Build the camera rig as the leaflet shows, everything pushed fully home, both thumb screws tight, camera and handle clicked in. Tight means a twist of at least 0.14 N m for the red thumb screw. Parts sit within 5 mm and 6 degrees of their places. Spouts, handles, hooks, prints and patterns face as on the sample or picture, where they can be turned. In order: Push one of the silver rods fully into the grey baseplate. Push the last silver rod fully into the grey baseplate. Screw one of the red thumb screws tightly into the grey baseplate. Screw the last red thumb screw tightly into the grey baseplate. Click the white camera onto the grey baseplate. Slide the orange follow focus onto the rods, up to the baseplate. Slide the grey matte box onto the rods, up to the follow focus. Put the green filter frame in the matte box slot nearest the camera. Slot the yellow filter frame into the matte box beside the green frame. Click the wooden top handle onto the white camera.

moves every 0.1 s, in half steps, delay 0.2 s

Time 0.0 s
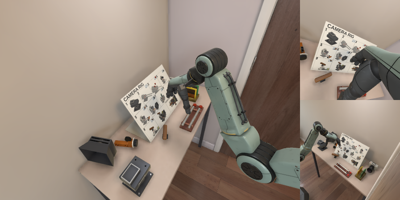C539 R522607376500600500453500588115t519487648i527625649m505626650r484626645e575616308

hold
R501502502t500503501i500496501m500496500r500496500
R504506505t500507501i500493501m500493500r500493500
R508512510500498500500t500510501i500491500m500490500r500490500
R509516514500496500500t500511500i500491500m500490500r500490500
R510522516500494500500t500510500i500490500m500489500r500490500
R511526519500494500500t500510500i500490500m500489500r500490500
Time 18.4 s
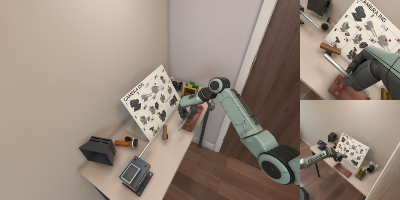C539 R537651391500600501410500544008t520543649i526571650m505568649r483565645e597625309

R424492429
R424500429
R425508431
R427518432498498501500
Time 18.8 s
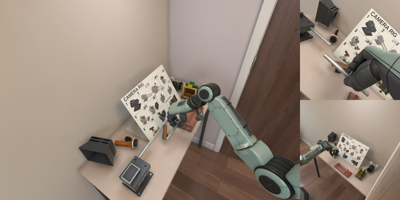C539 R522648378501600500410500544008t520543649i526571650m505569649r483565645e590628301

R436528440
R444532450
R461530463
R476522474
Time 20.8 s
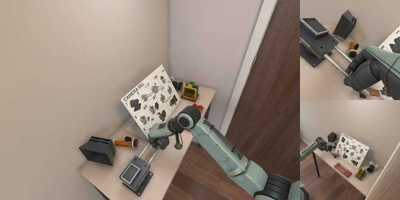C539 R497657352500600500409500541008t520543649i526571650m505569649r483565645e583632288

R493500487
hold
hold
hold
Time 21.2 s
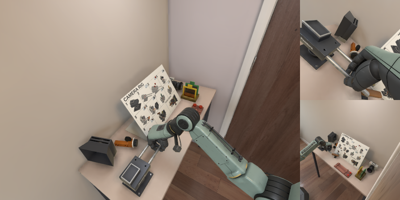C539 R496657350500600500409500541008t520543649i526571650m505568649r483565645e583632287

R488500485t501530488i500481493m500493497r501496498
R479500469t502535484i500478491m500491496r501495498
R471498455t503536484i500477491
R467498448m501491496
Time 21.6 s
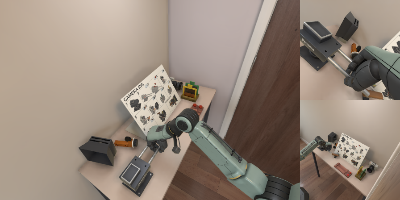C539 R494657348500600500409500541008t519543649i526571650m505568649r484565645e582632286

R469500454
R475500464
R482498472
R486498477
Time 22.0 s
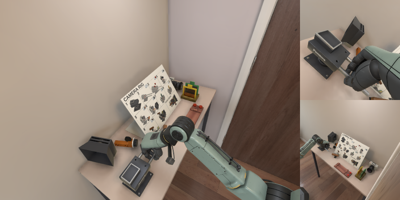C539 R488657339501600500409501541007t520543649i528571650m505568649r484565645e580633282

R486498479
R486498477
R486500477t505537483m501490496
R486500479
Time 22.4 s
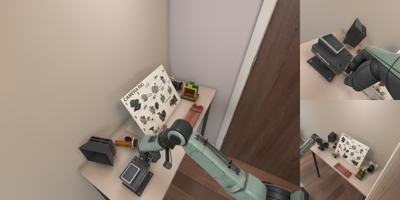C539 R486657336501600500409501542007t519543649i527570650m505568649r484565645e579633281

hold
R487498481
R490498482t505529488i499483493m500492496r501497499
R495500491t502510497i500494498m500497499r500499500
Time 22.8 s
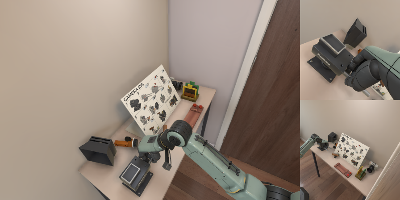C539 R486657336501600501409501542007t517543649i527570650m505568650r484565645e579633280

R500500500500500500500t501500500i501500500m500501500r500501500
R501500502t501500500i500501500
R503496501t501500500i500501500m500501500r500501500
R504482505t501500500m500501500r500501500
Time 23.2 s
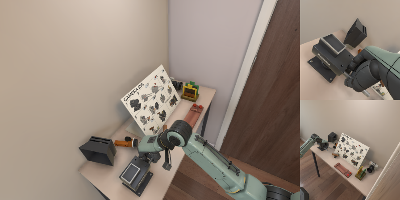C539 R486657336501600501409501542011t516540649i528572651m505569650r484566645e579633281

R505466509t500498500i500502500m500503500r500503500
R508460512500502500500t500495499i500505499m500505499r500508500
R512466517500504500500t501496500i500503500m500505500r500509500
R521476531500508500500t502498500i500501500
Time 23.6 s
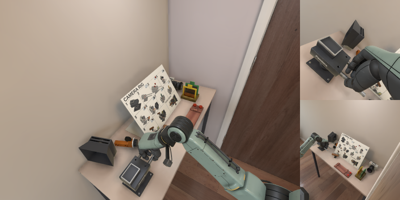C539 R487652337501600501409500542014t517539649i527574651m505572650r484568645e578632282

R530484543500512500500t502500500i500499500
R528490539500510500500
R522494526500508500500
R511498513
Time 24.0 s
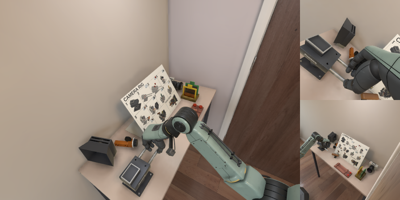C539 R492647344500600501412500548020t519536649i527576650m505575650r484576645e579631285

hold
hold
hold
Rt500495502i499507502m501496497r500499499
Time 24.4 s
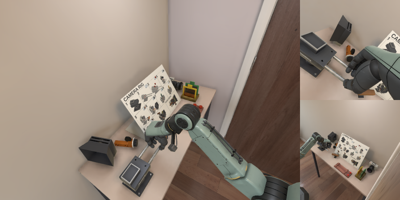C539 R494647347500600500414500551020t519537648i527576650m505576650r484576645e579631286

Rt500480503i498523503m501483483r501487491
Rt500464502i495537501m502476461r502476471
Rt501459498i494538497m502483449r503474449
Rt501470496i495526495m502495461r502487449
Rr501498468
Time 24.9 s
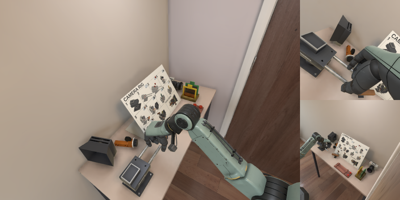C539 R494647347501600501414500551034t519524651i526592653m506563638r484567639e579631286

Rt500494498m500501494
Rr500501496
R503500501t499505501i499499500
R507500508t499509501i499496501
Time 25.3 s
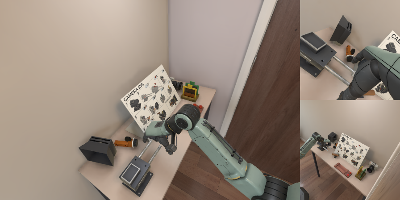C539 R494647347501600501414500551082t520488648i520625649m508552591r487548582e579631286

R512502517t500512501i500493501
R521502531500504500500t500511500i500490501
R532502542500506500500t500510500i500490500
R540502554500510500500t500510500i500490500
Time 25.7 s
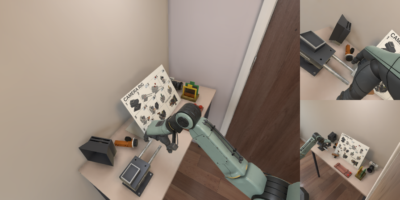C539 R496647349501600501414500551071t519496649i519620650m508552590r487549580e580631287

R547500562500512500500t500511500i500490500
R551500567500514500500t500511500i500490500
R551500567500516500500t500511500i500489500
R549498568500516500500t500510500i500489500
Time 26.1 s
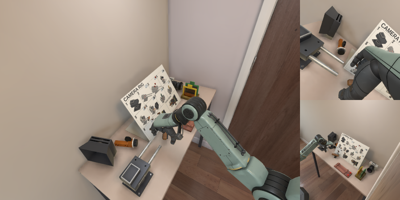C539 R504647360501600500418500557051t520509649i520606650m508552590r487549580e583630291

R550498569502516499500t500509500i500489500
R552498569502516499500t500509500i500489500
R552500569500516500500t500509500i500489500
R552500569500518500500t500501500i500497500
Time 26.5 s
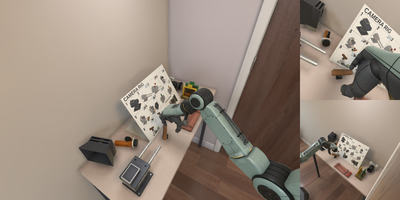C539 R516647376500600500425500566031t520522649i520593650m508552590r487549580e586629297

R551498567502518499500t501507498i501491498m500500498r500500498
R551500567502518499500t500499500i500498500m500501500r500500499
R552502569502518499500t500503500i500497500
R552502569502518499500i500499501m500500501r500500501
